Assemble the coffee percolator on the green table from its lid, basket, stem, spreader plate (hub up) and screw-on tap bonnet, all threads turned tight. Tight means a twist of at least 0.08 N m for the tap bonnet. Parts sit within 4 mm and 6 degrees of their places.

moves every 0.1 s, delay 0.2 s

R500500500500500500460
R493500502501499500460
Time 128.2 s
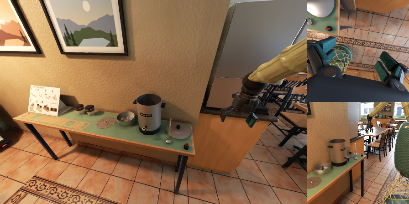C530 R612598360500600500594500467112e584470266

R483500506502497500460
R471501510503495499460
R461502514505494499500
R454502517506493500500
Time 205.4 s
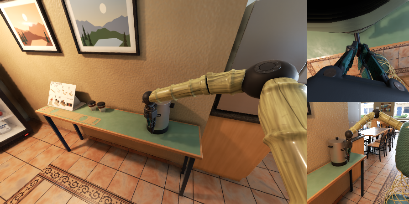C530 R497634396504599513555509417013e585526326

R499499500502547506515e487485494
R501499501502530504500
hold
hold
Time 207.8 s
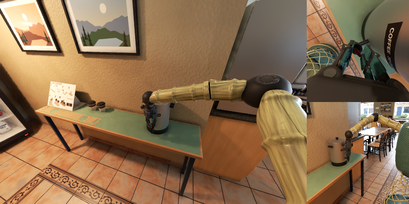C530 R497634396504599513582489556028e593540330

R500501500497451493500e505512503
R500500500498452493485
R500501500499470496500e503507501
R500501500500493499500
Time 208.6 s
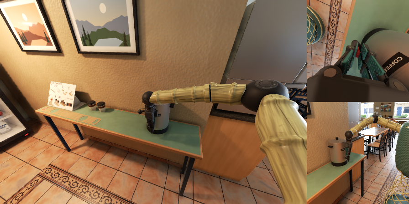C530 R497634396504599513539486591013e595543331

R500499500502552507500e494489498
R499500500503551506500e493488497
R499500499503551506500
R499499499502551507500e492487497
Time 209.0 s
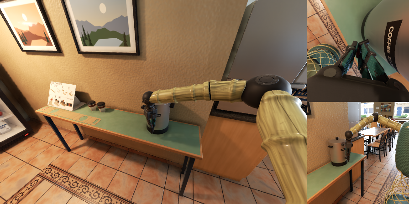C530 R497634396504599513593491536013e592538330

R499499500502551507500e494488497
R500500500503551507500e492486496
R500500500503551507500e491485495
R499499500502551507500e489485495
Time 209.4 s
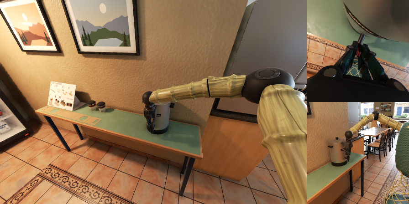C530 R497634396505599513592501461013e589532328

R499499500502552507500e488484495
R500499500503552507500e487483495
R500499500503551507500e486483494
R500499500502547506515e485483494
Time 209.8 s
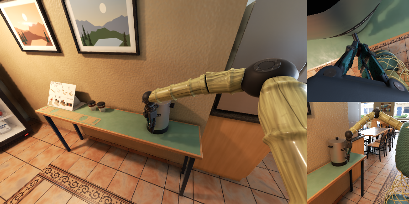C530 R497634396504599513537510408013e584525326

R499499500502530504500
hold
hold
R501500500499496500500
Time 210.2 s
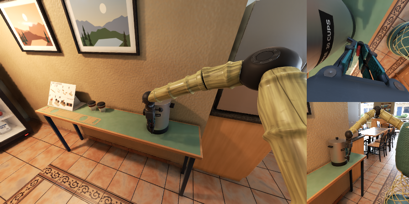C530 R497634396504599513482514403029e579520324

R500500500499478497500e509511504
R500500500498459494500
R500500500497451493500e515519507
R500500500498449493500
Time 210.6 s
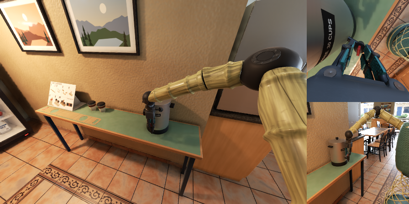C530 R497634396504599513505513401028e582523325

R500501500498449494500e513517506
R500500500497449493500e513518505
R500500500497449493500
R499501500497449493500e509515504
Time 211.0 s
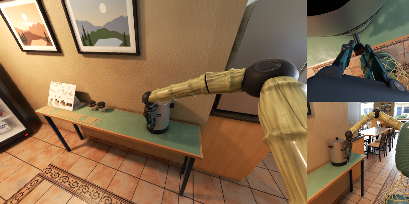C530 R497634396504599513573506432028e588531328

R499500500498449493500e510516505
R500500500498449493500
R501500500498449493500e509512502
R500500500497449493500
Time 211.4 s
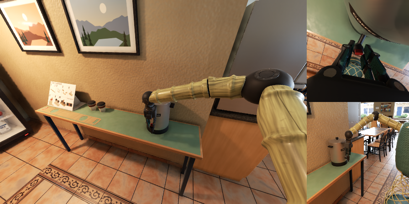C530 R497634396505599513600495503028e592537330

R500501500497449493500e506513503
R499499500497449493500e506513503
R499500499497448493500
R500500500498452494500e504509502
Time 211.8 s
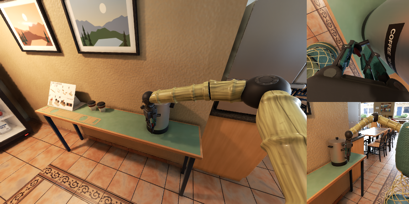C530 R497634396505599513568487572028e595543331

R500500500499470496500
hold
R500500500500499500500
R499500500500500500485
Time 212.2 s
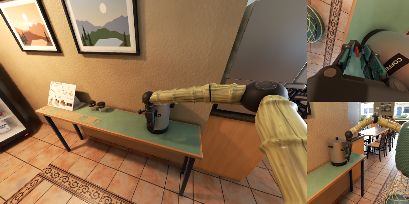C530 R497634396505599513518486597028e596545331

R500500500
hold
hold
R501500501500501500497
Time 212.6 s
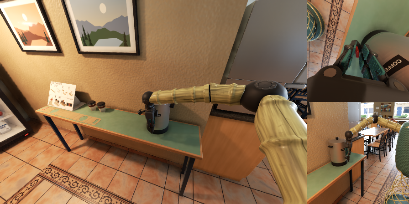C530 R497634396505599513518486598014e596545331

hold
R501500501501503500500
R501500501502514502500e500498499
R501500501502527504500
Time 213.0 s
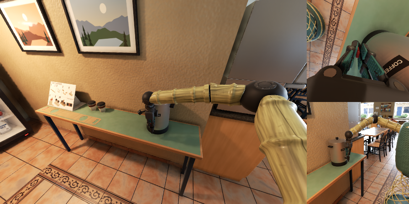C530 R497634396505599513518487597012e596545331

R500500501502534504500e497494499
R500499500502533504500
R500500500501521503500
hold
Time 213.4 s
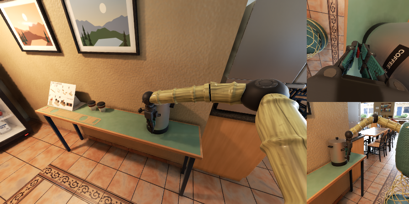C530 R497634396505599513555487583015e595543331

hold
R500500500502501499515
hold
hold
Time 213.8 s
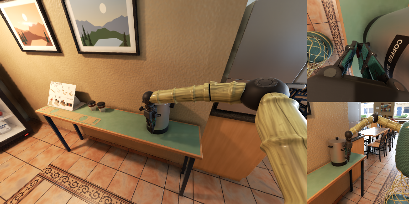C530 R497634396504599512564488576016e595543331

R500499500500501500500
R500498499
R499489498500504501500e502496498
R498479497501507501500e502490495
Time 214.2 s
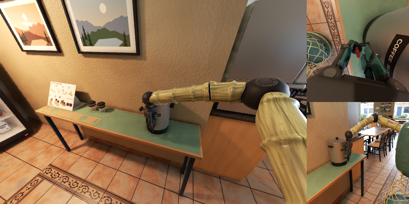C530 R497634396505599513564487575031e594542331

R497472492501510501500e501484493
R495469485500512501540e500479491
R491468475500515502540e500474488
R488471467501516502540e499472487
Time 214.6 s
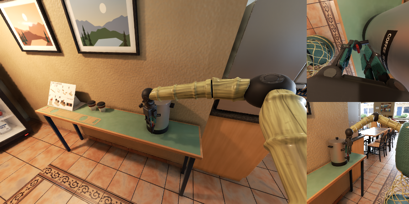C530 R496625393505599513573488567031e595535328

R487473464501515502528e498472486
R488475467500514502500e498476487
R491482475499511501500e498483491
R494488483500507501500e498488494
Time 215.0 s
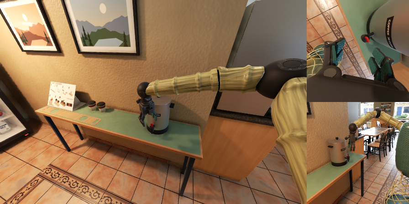C530 R491612380505599514587489548080e595523322

R496494492500504501500
R499498497
R500500500499500500500
hold
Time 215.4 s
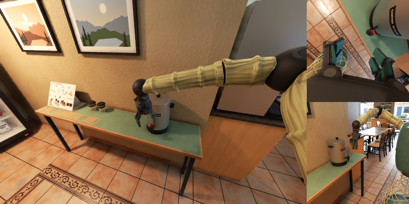C530 R489608374504599514591490539080e594520320

hold
hold
hold
hold
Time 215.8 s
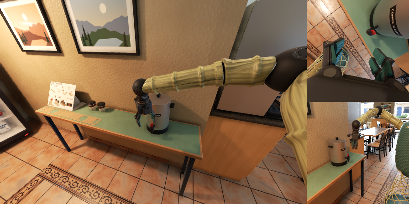C530 R489608374504599513591491540080e594520320

hold
hold
hold
hold
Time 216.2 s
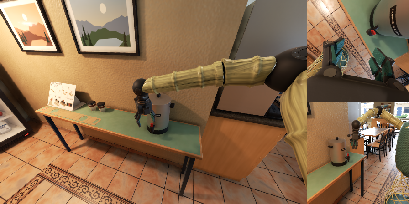C530 R489608374504599513591491540080e594520320

hold
hold
hold
hold
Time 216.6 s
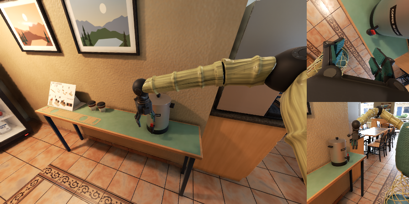C530 R489608374504599513591491540080e594520320

done
